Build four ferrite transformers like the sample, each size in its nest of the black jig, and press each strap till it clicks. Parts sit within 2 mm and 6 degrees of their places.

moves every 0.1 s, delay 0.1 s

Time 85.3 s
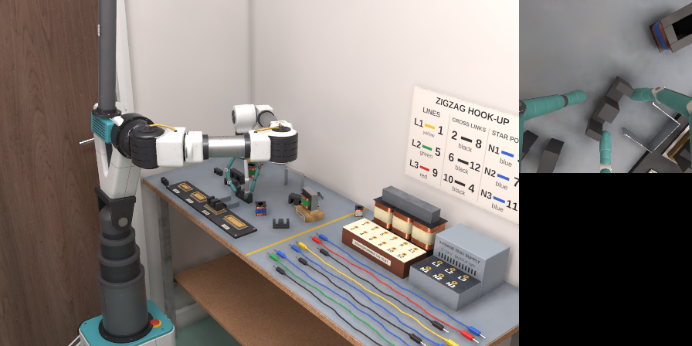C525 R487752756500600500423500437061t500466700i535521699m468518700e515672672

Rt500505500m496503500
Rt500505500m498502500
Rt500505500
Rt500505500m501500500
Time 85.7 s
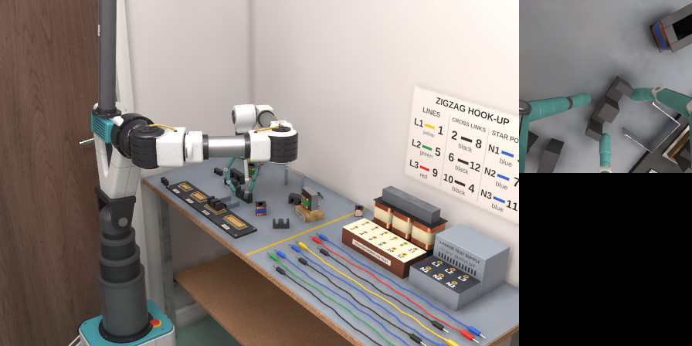C525 R487752756500600500423500437059t500473700i535520699m464520699e515672672

Rt500505500
Rt500506500
Rt500506499
Rt500506499
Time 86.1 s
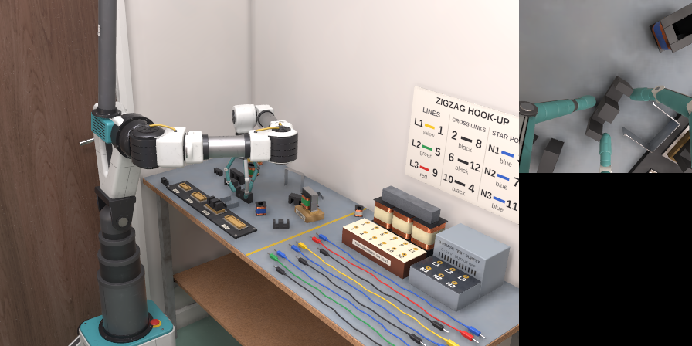C525 R487752756500600500423500437054t500480700i535520699m465520700e515672672

Rt500506499
Rt500505500
Rt500505499
Rt500506499
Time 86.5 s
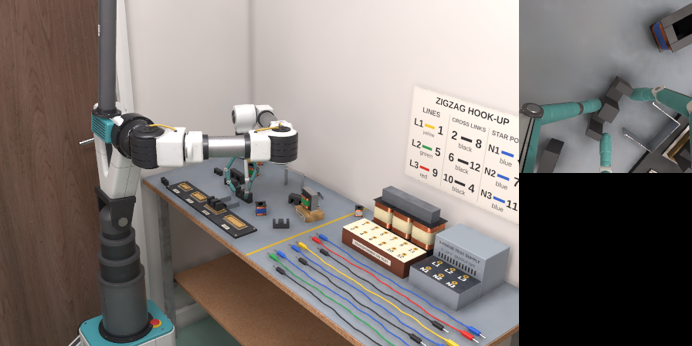C525 R487752756500600500423500437049t500488700i535520699m465520700e515672672

Rt500506499
hold
R499495500i501498501m500499500
R499487500i501497501m500497500
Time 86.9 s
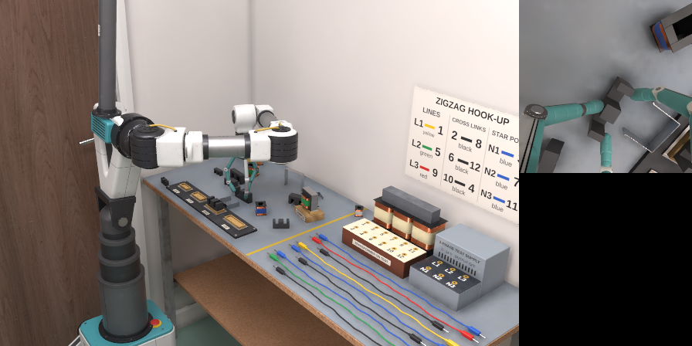C525 R487752756500600500423500437047t500491699i535521699m465521700e515672672

R498478494500500501500i500495501m500496500
R497471484500501501500i500495500m500495500
R496470471499501503500i499495499
R495474458498502504500e499489459
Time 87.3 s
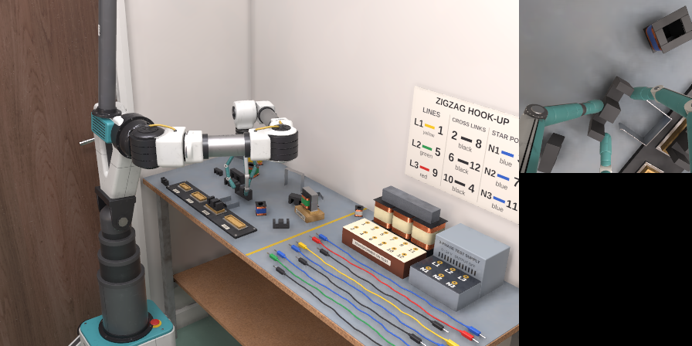C525 R486747754500600500422500437047t500490700i535520701m465520700e515670670

R495481447497502505500
R494488440497502506500
R493494435497502506500
R493497434497502506500
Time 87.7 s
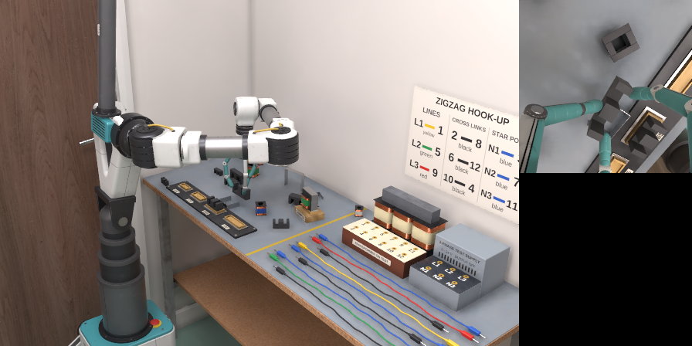C525 R485740736494600498421494439047t500490700i535519700m465519700e513667649

R493500436497502506500
R493503441497502505500
R493506452
R495510466498501502500
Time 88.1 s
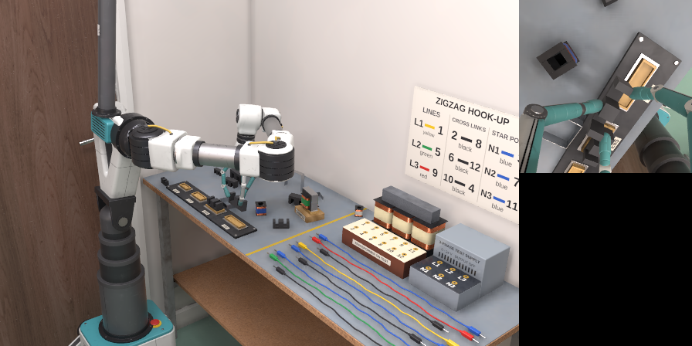C525 R482741715487599496420487441047t500490700i535519700m465519700e508670629

R496510480
R498507490
hold
hold
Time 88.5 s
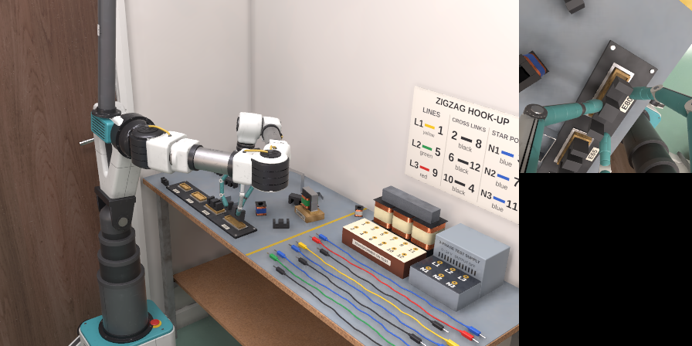C525 R482744708486599495420486442047t500490700i535519700m465519700e505671624

hold
hold
R498500501499500500500
R497501501
R497503502
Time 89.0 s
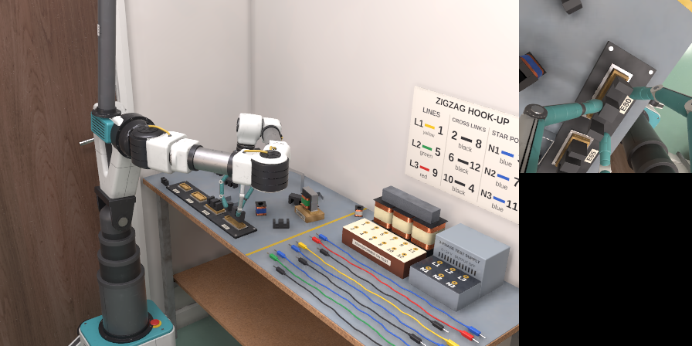C525 R481744707486599494420485442047t500490700i535519700m465519700e505671624

R497503501
R498503501
R498503501
R498503501
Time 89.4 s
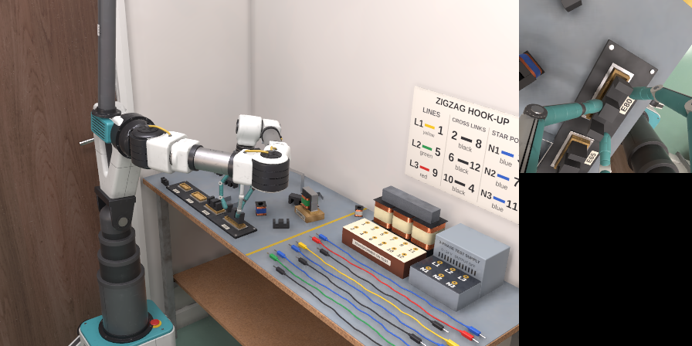C525 R481746708486599494420485442047t500490700i535519700m465519700e506672625

R499502500
R500501500
hold
R501499500
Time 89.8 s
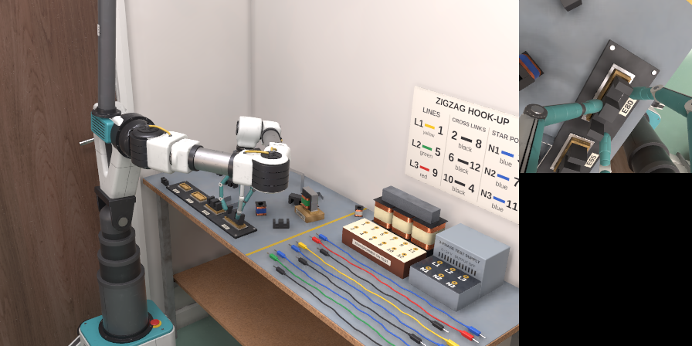C525 R481747708486599494420485442047t500490700i535519700m465519700e506672625

R501498500500499499500
R499499499501499496500
R496499498503499492500
R493500498504500489500e496494490
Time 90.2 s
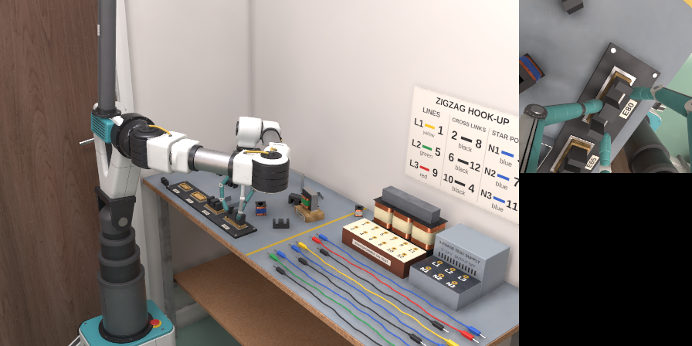C525 R482747707490599495420488441047t500490700i535519700m465519700e505672624

R492500498505500488500
R493501499
R495501500502500495500
hold
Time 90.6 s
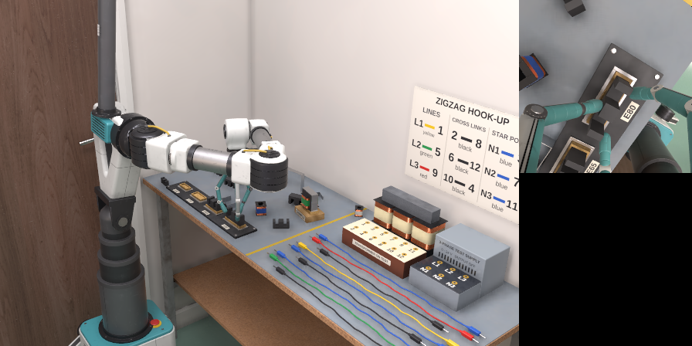C525 R481748707500600499419500441047t500490700i535519700m465519700e505671623

R497499500
hold
hold
hold
Rt500504499i500501500m500501500
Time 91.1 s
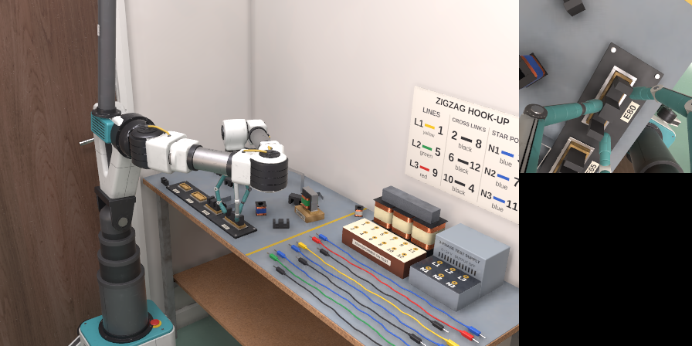C525 R480748707501600499419500441047t500490700i535519700m465519700e505671623

Rt500501500m500501500
R499497500t500499500m499500500
R499496500t500498500i501499500
R499489500t500498500i502500500m498500500
